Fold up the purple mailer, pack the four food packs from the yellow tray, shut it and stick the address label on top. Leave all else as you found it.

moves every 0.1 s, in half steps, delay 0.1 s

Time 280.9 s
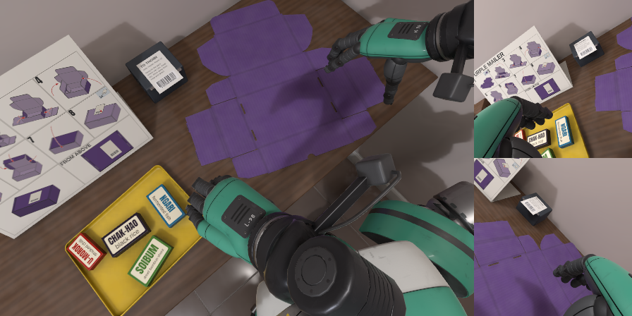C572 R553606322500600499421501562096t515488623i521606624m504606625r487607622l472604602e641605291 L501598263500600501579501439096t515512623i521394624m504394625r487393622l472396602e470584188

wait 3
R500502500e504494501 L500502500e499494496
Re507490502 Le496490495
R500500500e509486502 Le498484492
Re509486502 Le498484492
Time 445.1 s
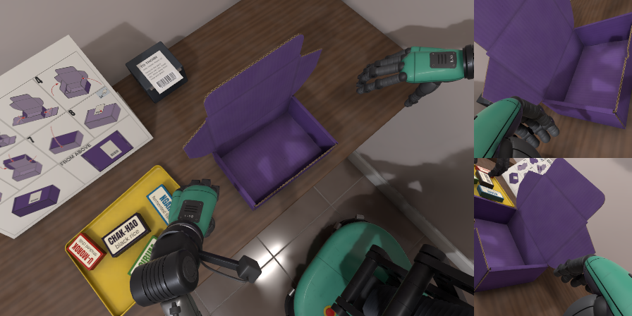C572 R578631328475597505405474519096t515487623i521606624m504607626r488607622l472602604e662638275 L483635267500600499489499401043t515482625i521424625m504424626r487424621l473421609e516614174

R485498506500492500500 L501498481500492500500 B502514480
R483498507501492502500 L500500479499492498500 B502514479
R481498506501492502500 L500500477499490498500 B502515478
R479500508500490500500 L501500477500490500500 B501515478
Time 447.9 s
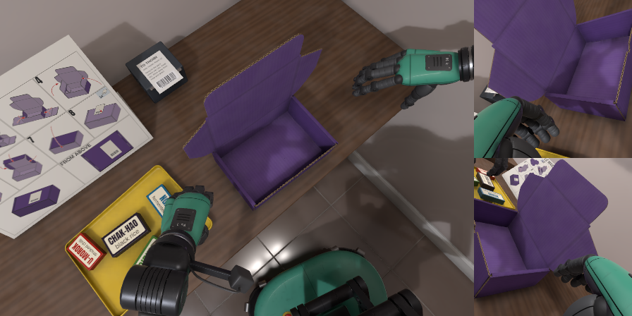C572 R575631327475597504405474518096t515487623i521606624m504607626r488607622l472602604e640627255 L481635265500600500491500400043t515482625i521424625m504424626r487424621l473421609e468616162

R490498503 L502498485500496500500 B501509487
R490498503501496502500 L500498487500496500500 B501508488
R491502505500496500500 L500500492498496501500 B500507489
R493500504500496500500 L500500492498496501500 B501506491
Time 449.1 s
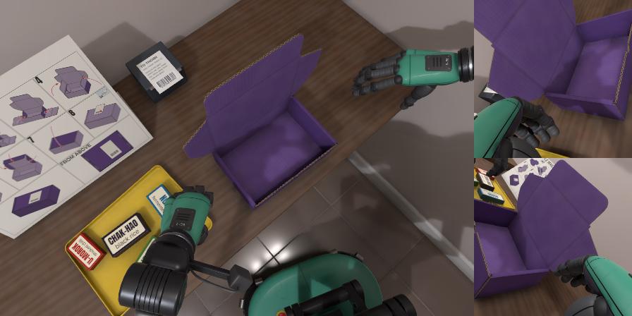C572 R575631327475597504405474518096t515487623i521606624m504607626r488607622l472602604e637626253 L481636265500600499490499400043t515482625i521424625m504424626r487424621l473421609e462615163

L460506493500486500500t500503500i500497500m500497500r500497500l499497500
L421512488500472500500t500509500i500491500m500491500r500491500l500493500
L397516484500464500500t500514500i500486500m500487500r500486500l500490500
L397514484500464500500t500517500i500484500m500484500r500484500l500488498
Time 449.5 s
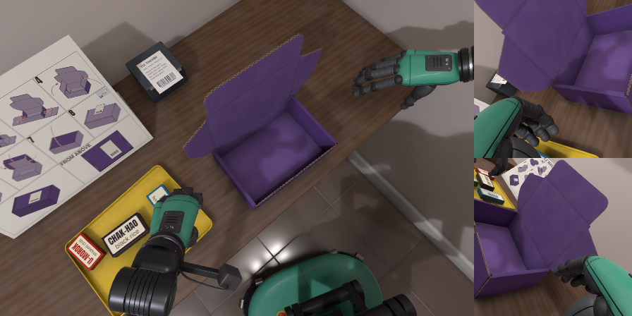C572 R575631327474597504405474518096t515487623i521606624m504607626r488607622l472602604e637626253 L471637263500600499502499400054t515487625i521418626m504418626r487418621l473416610e462614158

L399514484501464502500t500514500i500487500m500487500r500487500l500491497
L399516484501464502500l500492497
L399516484499464502500
L400516486498464501500
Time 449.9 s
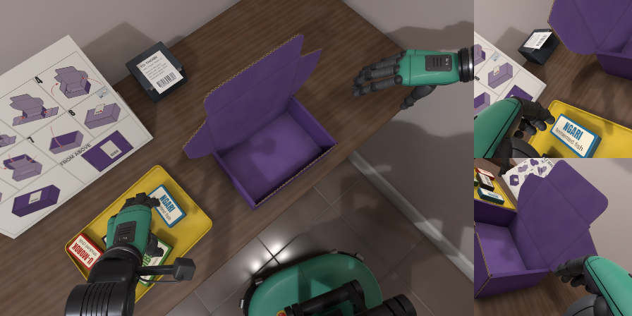C572 R575631327475597504405474518096t515487623i521606624m504607626r488607622l472602604e637626253 L453640261501600500524500403085t515503625i521403626m504404626r487403622l473406607e462614155

L404518486501464502500
L413526486501464502500
L432542489501464502500
L452552493501466502500
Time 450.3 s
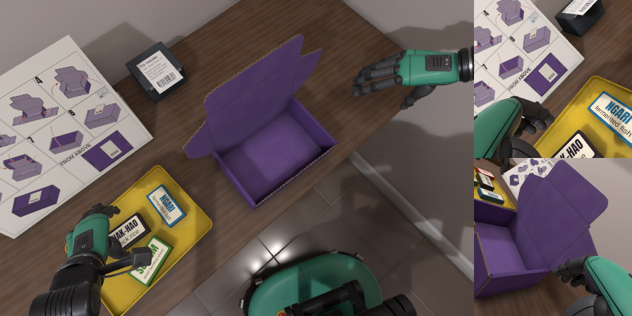C572 R575631327475597504405474518096t515487623i521606624m504607626r488607622l472602604e637626253 L434644258501600500548500412087t515504625i521402626m504403626r487402622l473403606e462614155

L476540497499478502500
hold
hold
L502500499500500500500
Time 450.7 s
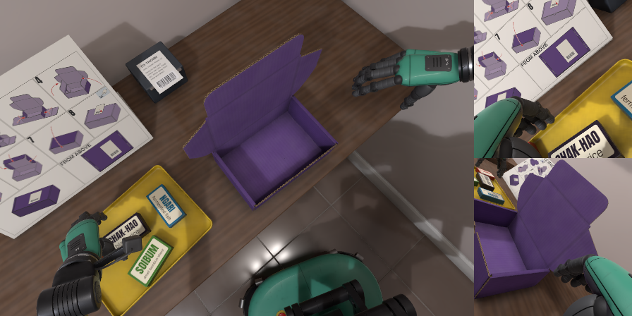C572 R575631327475597504405474518096t515487623i521606624m504607626r488607622l472602604e637626253 L427651257500600500561500421087t515504625i521402626m504403626r487402622l473403606e464617156

hold
L506518505t500496500i500504500m500504500r500505500l500505502
L513548515
L516568518i500504500m500504500r500505500l500505502
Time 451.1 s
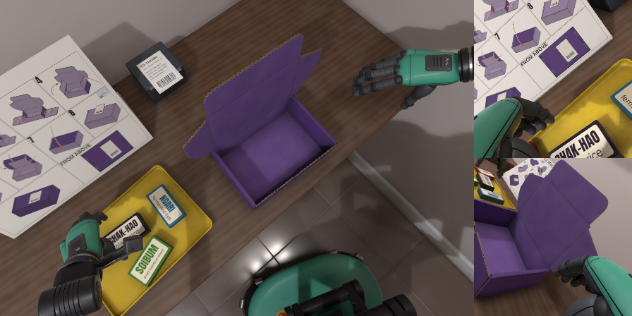C572 R575631327475597504405474518096t515487623i521606624m504607626r488607622l472602604e637626253 L428653257500600500561500421082t515502625i521405626m504405626r487405622l473407608e465618157

L510568512t500497500i500504500m500504500r500505500l499506501
L503546503t500497500i500504500m500504500r500505500l499504500
L499522498t500497500i500504500m500504500r500505500l499503500
L499504498t500497500i500504500m500505500r500505500l499499499
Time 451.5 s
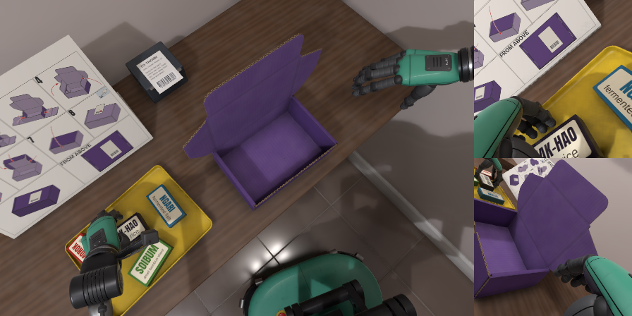C572 R575631327475597504405474518096t515487623i521606624m504607626r488607622l472602604e637626253 L429665259500600500561500421073t515498625i521410626m504410626r487411621l473416611e468621158

Lt500497500i500504500m500505500r500505500l499497498
Li500504500m500505500r500505500l499496498
Lt500497500i500504500m500505500r500505500l499492498
Li500504500m500505500r500505500
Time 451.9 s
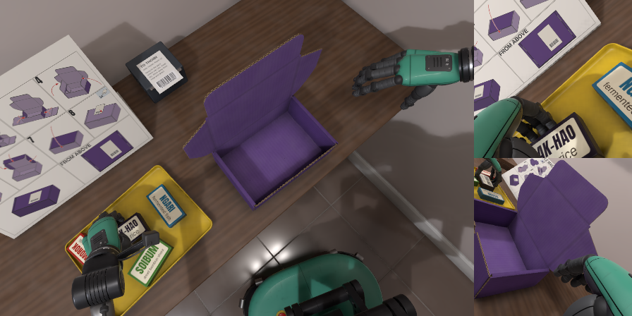C572 R575631327475597504405474518096t515487623i521606624m504607626r488607622l472602604e637626253 L429665259500600500561500421065t515495625i521415626m504414626r487417621l473417611e468621158

Lt500497500i500504500m500505500r500505500
Lt500497500i500505500m500505500r500505500
Lt500496500i500505500m500505500r500505500
Li500505500m500505500r500502500
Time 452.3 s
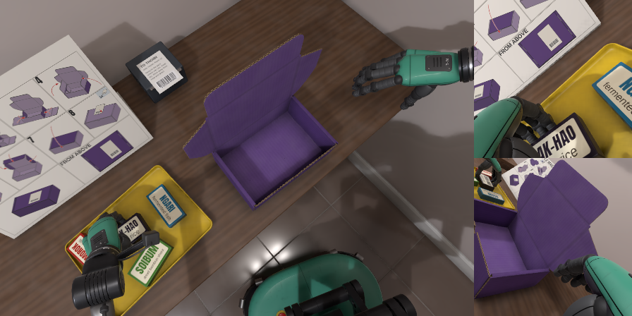C572 R575631327475597504405474518096t515487623i521606624m504607626r488607622l472602604e637626253 L429665259500600500561500421057t515492625i521421626m504420625r487423622l472410609e468621158

Lt500501500i500506500m500505500r500499500
Li500501500m500505500
Lt499499500i500501500m500500499r500501500
Lt500489499i500505499m500500499
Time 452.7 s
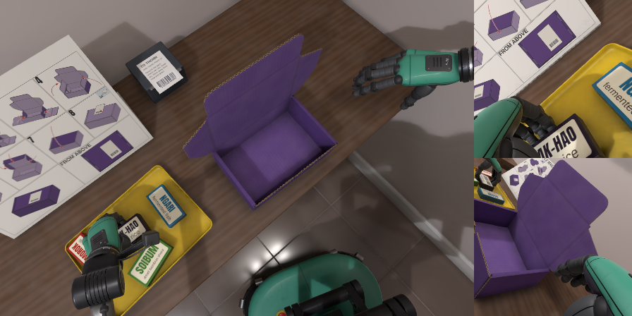C572 R575631327475597504405474518096t515487623i521606624m504607626r488607622l472602604e637626253 L429665259500600500561500421055t515493625i521423626m504424625r487423622l472410609e468621158

Lt501479498i500509498m500503499r500502500
Lt501475497i500513498m500506499r500503499l500501500
L500494500t501478497i500513498r500504499
L505454503500502500500t501477496i500515497m500508498
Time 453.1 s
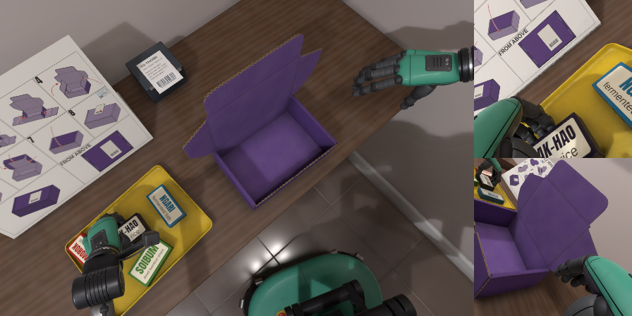C572 R575631327475597504405474518096t515487623i521606624m504607626r488607622l472602604e637626253 L429665259500600500561500421051t516489625i521424625m504423625r487424621l472411609e468621158

L512414507502506499500l500502500
L540406515502518499500
L571430523500530500500
L592456529500538500500
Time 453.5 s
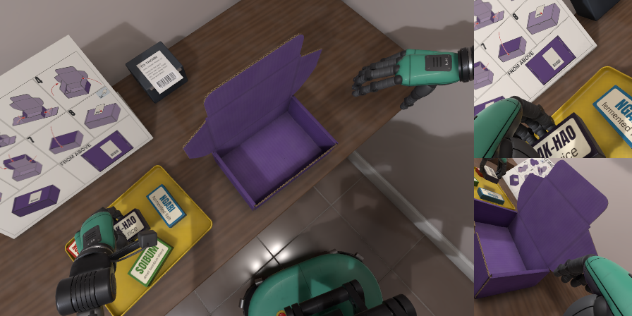C572 R575631327475597504405474518096t515487623i521606624m504607626r488607622l472602604e637626253 L434651261500600501555500416051t516490624i521424625m504424625r487425621l472413609e465618158

L597470532500540500500t500476497m500507499l500501500
L599478533499542498500
L599478533499542498500
L599480531502542499500l500501500
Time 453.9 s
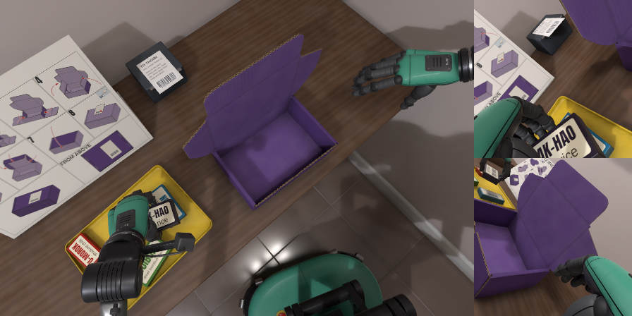C572 R575631327475597504405474518096t515487623i521606624m504607626r488607622l472602604e637626253 L456645268500600500526500403051t516490624i521424625m504424625r487425621l472414609e464617162

L601478533502540499500
L599480533499540498500
L598480536499542498500
L595484539502542499500l500501500
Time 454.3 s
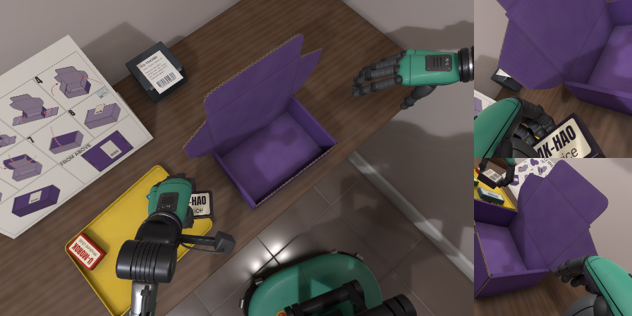C572 R575631327475597504405474518096t515487623i521606624m504607626r488607622l472602604e637626253 L476641275500600500497500400051t516490624i521424625m504424625r487425621l472415609e464619171

L594488543502542499500
L591492548502540499500
L589496555501540498500
L585500561500540500500r501503500l500501500
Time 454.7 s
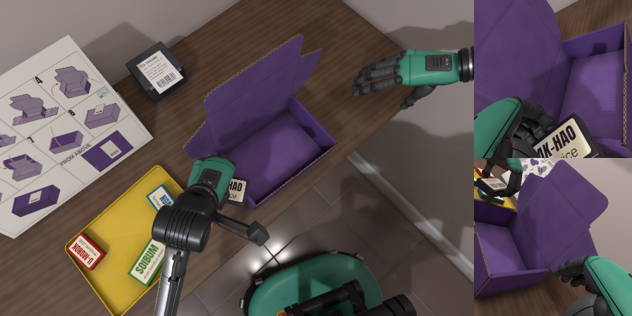C572 R575631327475597505405474518096t515487623i521606624m504607626r488607622l472602604e637626253 L492640283500600500473500404051t516490624i521424625m504424625r487425621l472416609e467620181

L583504563500542500500
L582504566502542499500
L582506566501540498500
L582506567502540499500
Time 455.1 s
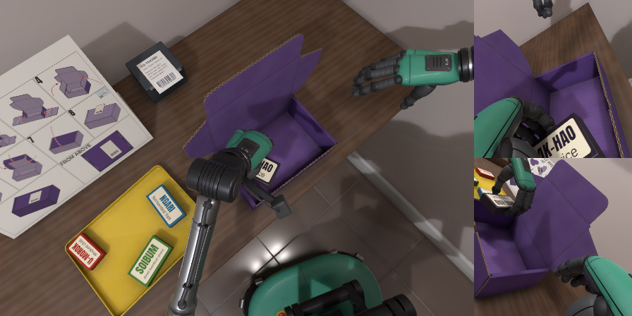C572 R575631327475597505405474518096t515487623i521606624m504607626r488607622l472602604e637626253 L511641298500600500443500418051t516490624i521424625m504424625r488425622l472417609e476620203

L582506567502540499500
L582504566502540499500
L574504561502538499500
L549504540502524499500
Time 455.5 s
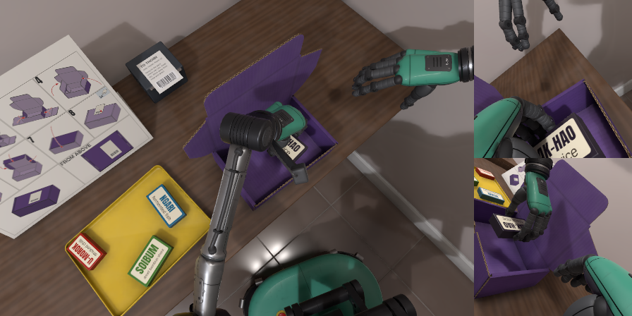C572 R575631327475597504405474518096t515487623i521606624m504607626r488607622l472602604e637626253 L525642310500600499425499434051t516490624i521424625m504424625r488425622l472417609e484616216

hold
L500500500502500499500
hold
hold
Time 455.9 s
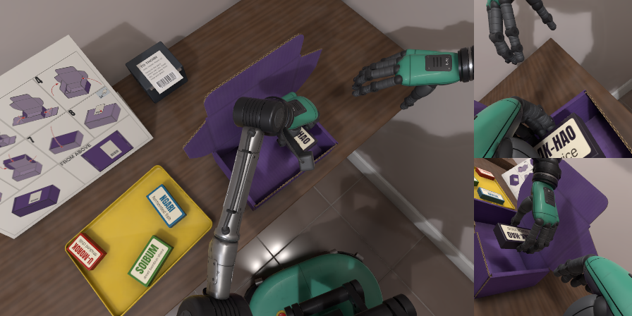C572 R575631327475597504405474518096t515487623i521606624m504607626r488607622l472602604e637626253 L530643313500600500420500440051t516490624i521424625m504424625r488425622l472417609e490613222

L498536499
L498572499
L497594497
L499586498
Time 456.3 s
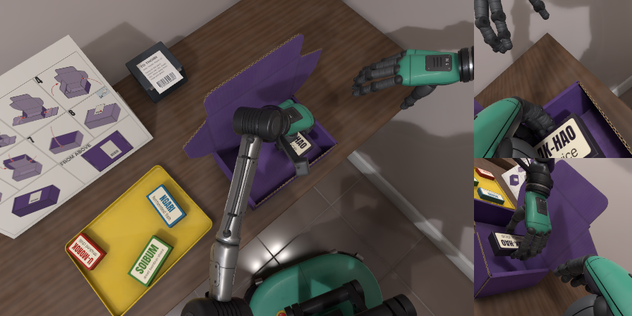C572 R575631327475597504405474518096t515487623i521606624m504607626r488607622l472602604e637626253 L529652313500600500420500440051t516490624i521424625m504424625r488425622l472417609e490615221

L499568498
L502546499
L500520500
hold
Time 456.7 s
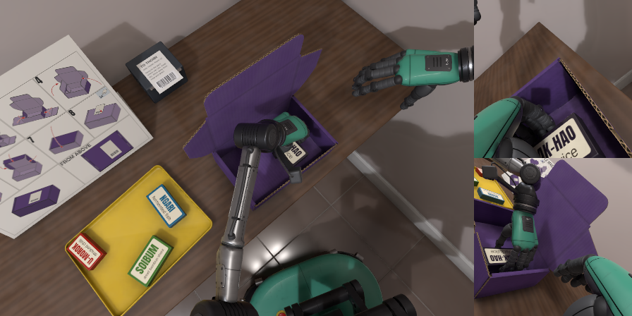C572 R575631327475597504405474518096t515487623i521606624m504607626r488607622l472602604e637626253 L529665313500600500420500440051t516490624i521424625m504424625r488425622l472417609e493619219

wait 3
Lt500488499i500507499m500504499r500502500l500501500
Lt499500500i500501500m500501500r500501500l499500500
Lt500501500i500499500m500499500r500499500l500499500
Lt500501500i500498500m500498500r500498500l500497500
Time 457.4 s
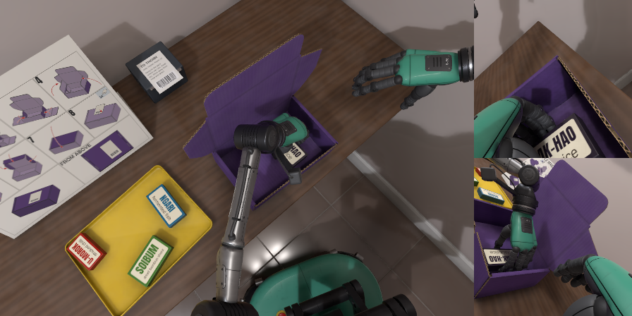C572 R575631327475597504405474518096t515487623i521606624m504607626r488607622l472602604e637626253 L529665313500600500420500440053t515492624i521424625m504424625r488425622l472417609e493619219

Lt500501500i500497500m500497500r500497500l501497500
Lt500502500i500497500m500497500r500497500
Lt500506500i500490500m500489500r500488500l500493499
Lt500510500i500485500m500485500r500484500l499489497
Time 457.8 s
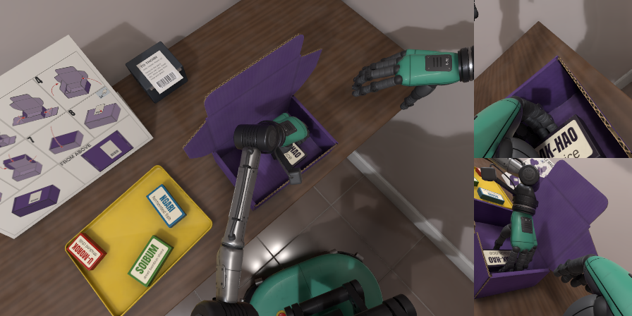C572 R575631327475597504405474518096t515487623i521606624m504607626r488607622l472602604e637626253 L529665313500600500420500440062t516495624i521418625m504418625r488419622l473412609e493619219

Lt500511500i500485500m500484500r500484500l500489496
Lt500506500l500495498
Lt500501500i500496500
hold
